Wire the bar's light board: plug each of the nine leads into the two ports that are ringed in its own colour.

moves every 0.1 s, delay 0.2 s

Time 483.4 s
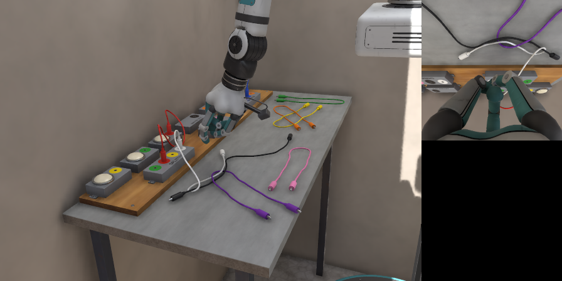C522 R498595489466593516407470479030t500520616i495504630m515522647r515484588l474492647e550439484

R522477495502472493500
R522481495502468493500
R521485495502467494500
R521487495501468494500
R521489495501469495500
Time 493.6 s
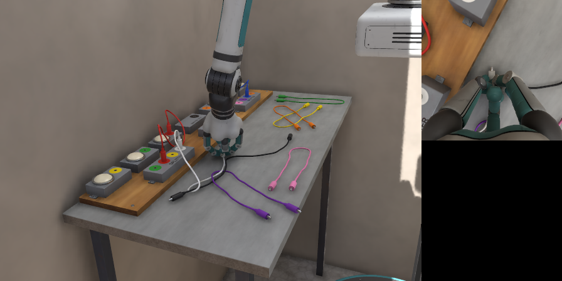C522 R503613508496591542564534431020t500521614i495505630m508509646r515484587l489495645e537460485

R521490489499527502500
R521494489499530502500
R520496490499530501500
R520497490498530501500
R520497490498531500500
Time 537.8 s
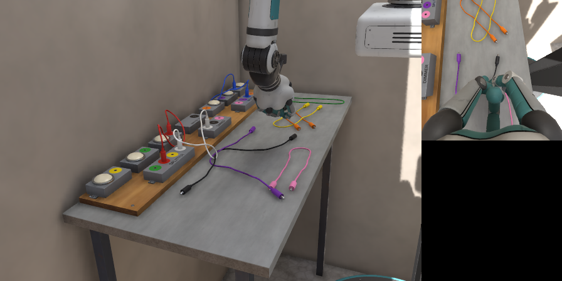C522 R546592517528574562525556421023t500521613i495505630m508511647r515483586l486496646e546444483

Rt500503497
R501500500499500500500
hold
hold
Rt500503496
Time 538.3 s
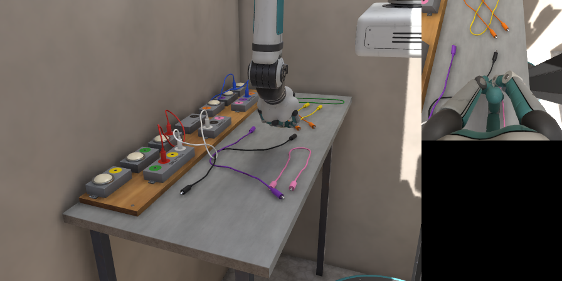C522 R547596514527572564531556424023t500521614i495505630m508511647r515483586l486496646e543450477

Rt500503495
Rt500503496
R502499501
Rt500503497
Rt500503497
R501499501
R502501504500502500500
R505504508500504501500
R508509514500508501500t500503496
R511513519500511501500t500503495
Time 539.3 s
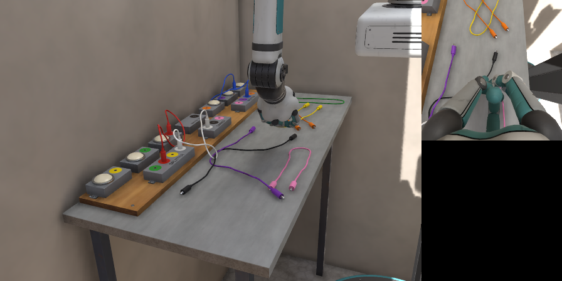C522 R547596515528572564530556423023t500522614i495504630m508511647r515483586l486496646e543450478

R512516522500511501500t500503496
R511517521500510501500
R510518518500509500500t500503497
R509518515500507499500t500503497
R506515509500504499500
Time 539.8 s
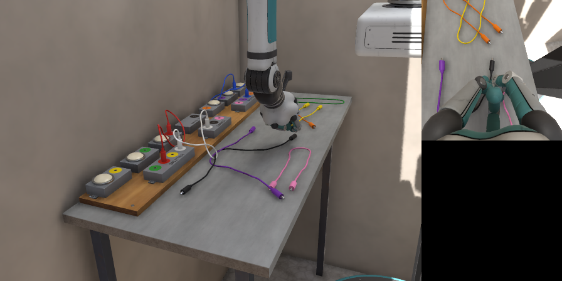C522 R552604524537572558516557419023t500521614i495505630m508511647r515483585l486496646e538457488

R503512504
R501512501
R501513500t500503496
R501509500t500503495
Rt500503496l500500501
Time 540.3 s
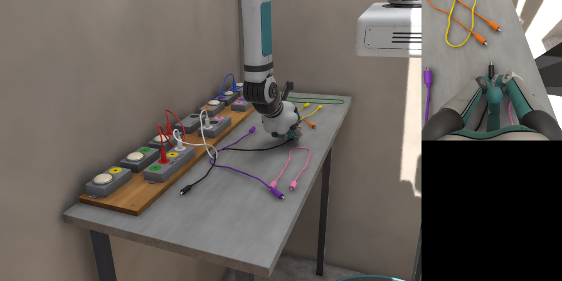C522 R554612528542572555511557418023t500522614i495504630m508511647r515483586l486496646e535465494

Rm498505501l497503502
Rm497508502l496505503
Ri491500491m490496497l507508498
Rt500504495i490501488m486489489l514509489
Rm488490490l512508490
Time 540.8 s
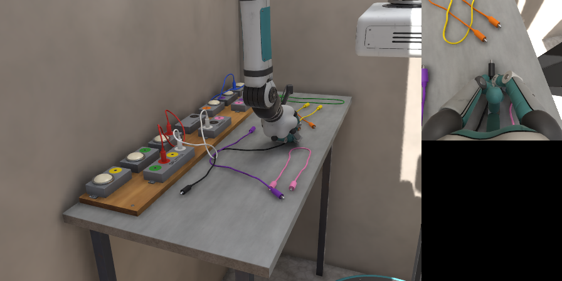C522 R554614528542572556511557418022t500521614i495505630m510509646r516483585l489494646e534467493

Rm491494492l509508492
Rt500503495m491495494
Rl508508493
Rl508508494
hold
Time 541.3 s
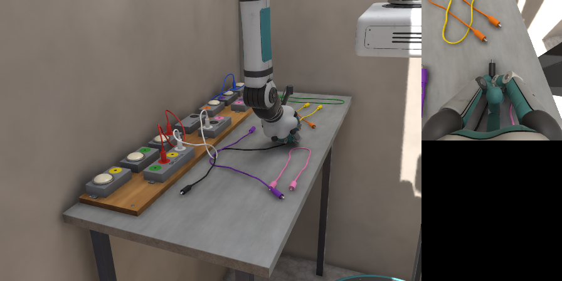C522 R554614528542572555511557418020t500522613i495505630m507507644r516483586l493496644e534468493

hold
hold
R501497501
R501492501
R499479502499501502500
R496466504499503505500
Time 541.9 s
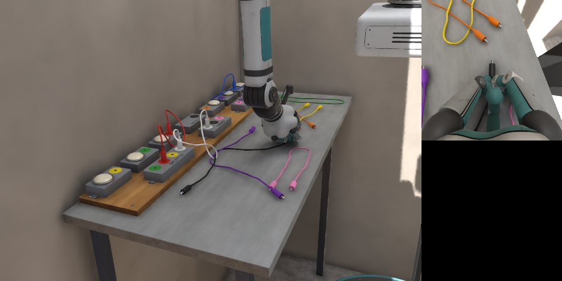C522 R554614528542572555511556418020t500522612i494505629m506508644r516483585l492497644e534467493

R489458508496509512500
R483455511493516518500
R479458515491520522500
R477466516491522524500
R475472516491522525500
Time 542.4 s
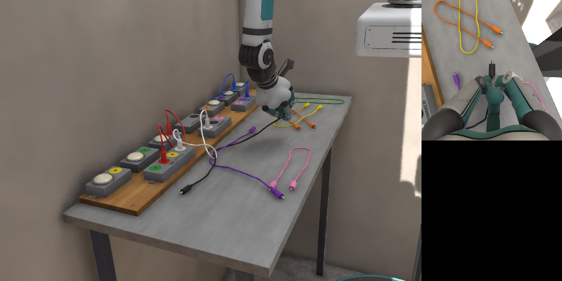C522 R548595531534583543486550415020t500522613i495505629m505508644r515483585l491497644e545446500

R474475516491521525500
R473478517491520526500
R472481518491520527500
R469483520492520528500
R467485520493520528500
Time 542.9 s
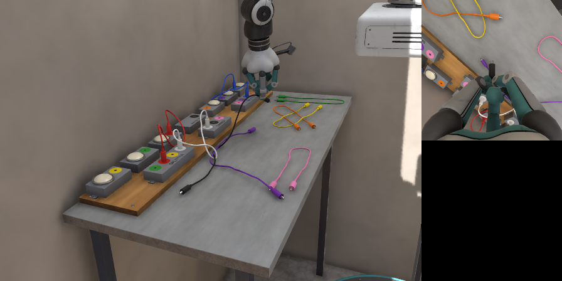C522 R533582539503598520437517424020t500522612i495505630m505508644r515483585l491498644e565427512

R467489519494518527500
R467491519496516526500
R463494521498515526500
R457498525499516528500
R452506526500516528500
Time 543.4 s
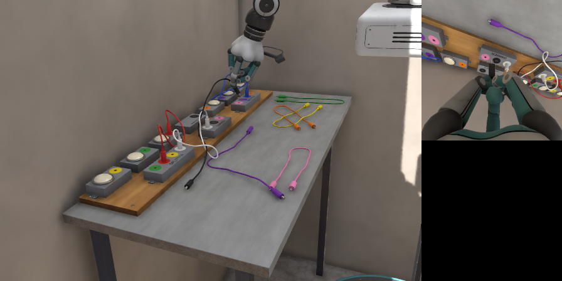C522 R513576550461591516418474450020t500522613i494505629m506508644r516483585l491498644e572424520

R450515527502515527500
R456525523503511521500
R466533517503506512500
R478534510501503506500
R489531504500501502500
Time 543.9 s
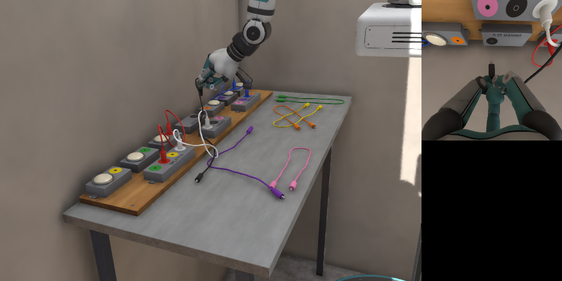C522 R488582564432567531427440468020t500522612i495505630m506508644r515483585l491498644e558440529

R496521500
R499510499
hold
hold
hold
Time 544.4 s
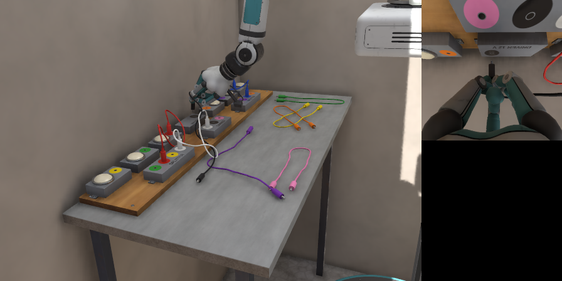C522 R483593566431564533428438469020t500522613i494505629m506508644r516483585l491498644e550454532

hold
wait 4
R502501500
R502503500
R502503500499501501500
R501503500499501502500
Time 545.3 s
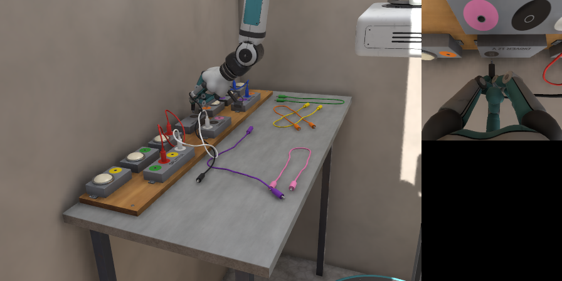C522 R483594566431565532428438469020t500522613i494505629m505508644r516483585l491498644e550455532

R501503500
R502504500499500501500
R502503500
hold
R501502500
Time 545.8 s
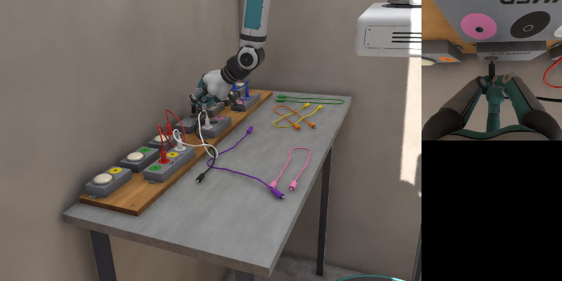C522 R484596566430564532429436471020t500522612i495505630m505508644r516483585l491498644e549457533

R501503500
R502504500
R502504500500501500500
hold
hold
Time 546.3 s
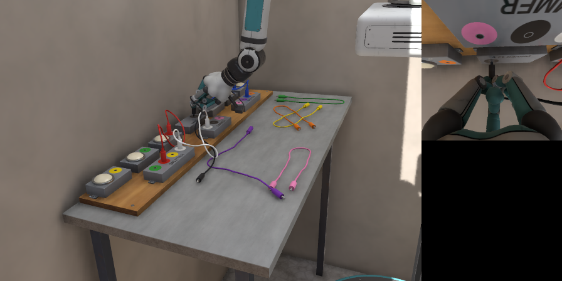C522 R484597566430563532429436471021t500522613i494505629m504510644r516483584l490499645e548458534

hold
hold
hold
hold
R501501500
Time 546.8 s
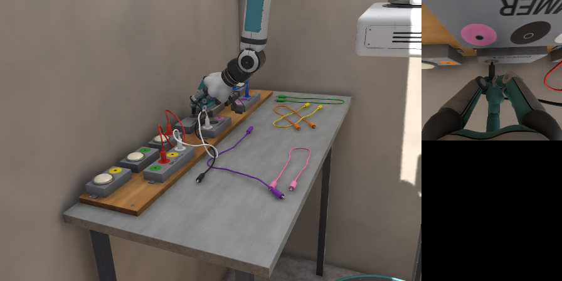C522 R484598566430563533429436471021t500522612i495505629m504510644r516483585l490500645e548459534

R501499500
R501498500
R501497500
R501496500
R501495500
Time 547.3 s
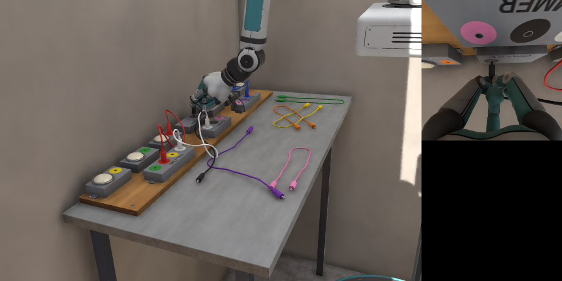C522 R484597566430564533429436471021t500522612i494505629m505509644r516483585l490499645e548458533

R503496500
R504498500
R503500500
R502502500
R502503500
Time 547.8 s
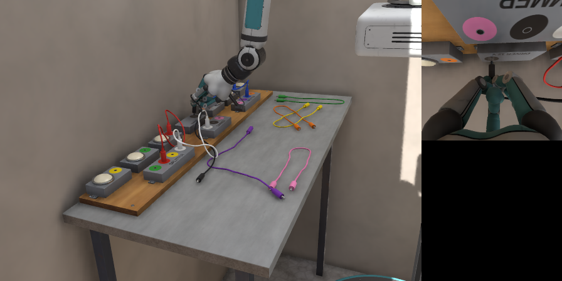C522 R484596566430564533429436472020t500522613i494505629m505509644r516483585l491498645e549457533

R502504500
R502503500
R502503499
hold
R501502500
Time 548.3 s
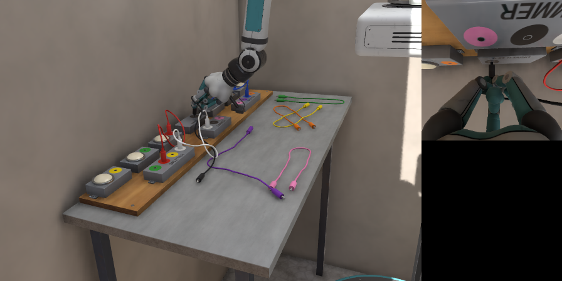C522 R485598566430563533429436471020t500522612i495505629m505509644r515483585l491499645e548458534

hold
hold
R500506500498500496500
R499510501497500493500
R500511500t500504496i490500488
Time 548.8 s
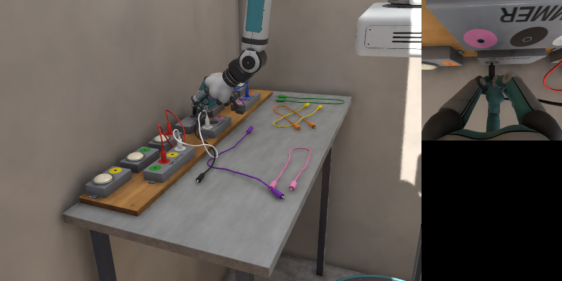C522 R485598565430564533428436472021t500522613i494505629m504510644r516483585l490499645e548459534

R503513499498500497500m495489493l512502493
R505514498m496488493l513501493
R505513499t500503495
hold
hold
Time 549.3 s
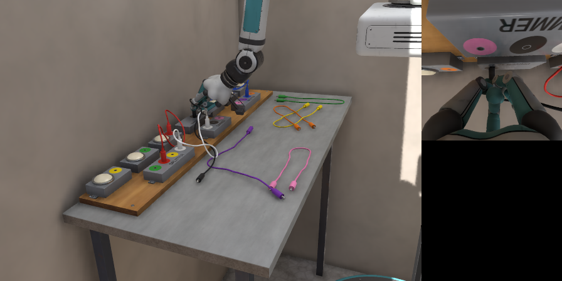C522 R485601565433568531426439473024t500522613i495505629m501514644r516483585l487505645e548460534

Rt500503496m497485493
hold
R502511500
R502512500
R502513499
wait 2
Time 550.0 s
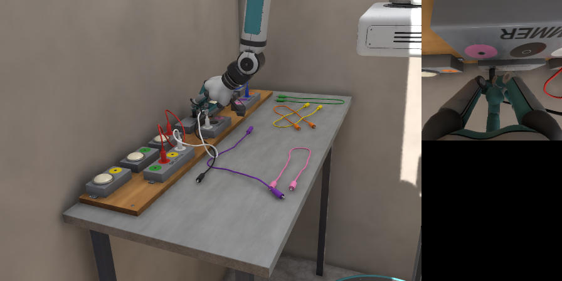C522 R485602565433567531426438473025t500522612i495505629m500517645r516483584l486508644e548461534

hold
R499502501
R496493503
R496493502
R499497501t500503496m494490493l512502493
Rt500503497m492494495l509506494
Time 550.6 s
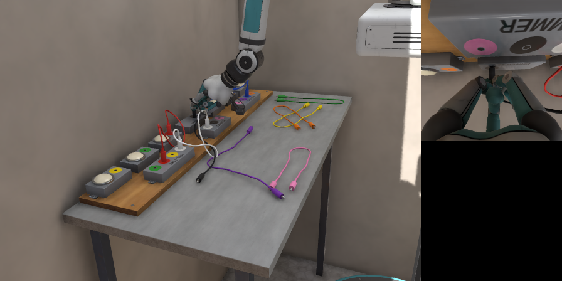C522 R484600565434568531425439473022t500522613i495505629m503513644r516483585l488503645e548459534

Rl509507494
Rt500503498i493499496m503505500l495498500
Rm506506500l492496500
Rt500503496m506506500
Rt500503495m505505500l497498500
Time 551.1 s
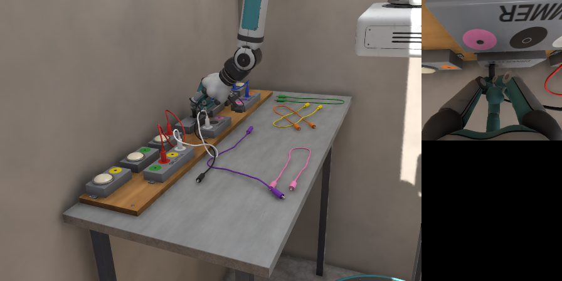C522 R484600566434569530425440474022t500522614i495505631m505512644r515483585l488499645e548458533

Rm501499501l501499501
Rt500503496m499496502l503499502
Rm498495501
Rt500503496m499497501
Rt500503496l502500500
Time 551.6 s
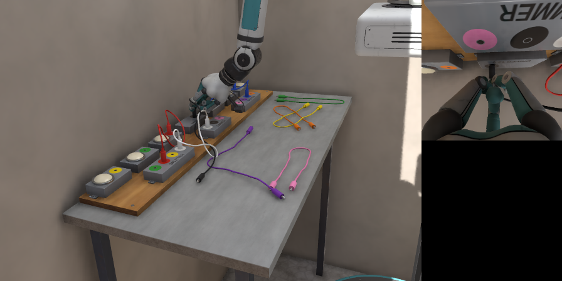C522 R484600566434569530425440474024t500521614i495504631m509514646r515483585l484496646e548458533

hold
hold
R500498501
R499496502t500503495
hold
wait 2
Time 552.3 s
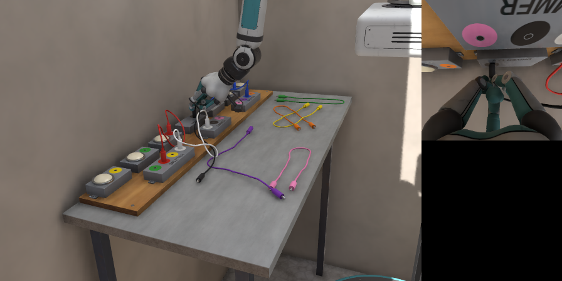C522 R483599566434569530425440473023t500521614i495504632m509512646r515483586l487496646e549458533

Rt500504495i490501489m491487492l516505491
Ri490501489m491487491l516505490
Ri490501489m490487490l515505490
Ri490500489m489488489l515506489
hold
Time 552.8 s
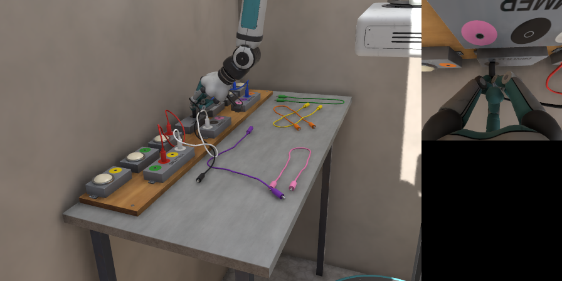C522 R483599566434569530425440473020t500522613i494505630m507507644r516483585l493496644e549457533

Rt500503495i490500489
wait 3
R503504499
R504508499
R505511498500500500500
R505513498t500504496i490500489l516504489
R506516498
R506519498t500503496i490499489
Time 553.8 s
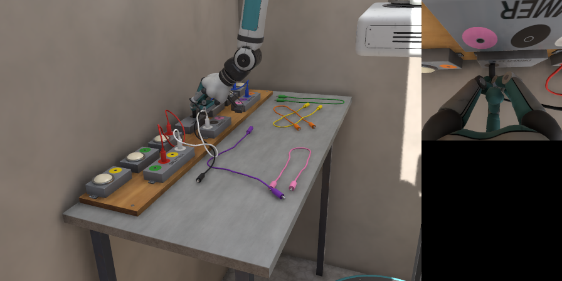C522 R484600566433568531425439473021t500522613i494505629m505510644r516483584l491499644e548459534

R504518499
R501516500
R499514501
R498514501
hold
